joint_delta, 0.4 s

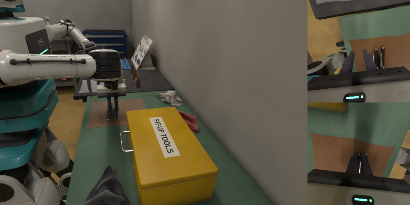R joints 88 -4 -106 87 89 -74 2, 368 87 28, 0 0 -100, -100 1 0, 15. L joints 104 77 -120 143 -101 78 156, 272 281 72, 0 0 -100, 100 0 0, 34. Torso joints 362. Base. Camera 373 -701 511, 22 86 -46, 97 -23 3

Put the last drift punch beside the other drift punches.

R488500492495489510499485 B500500500
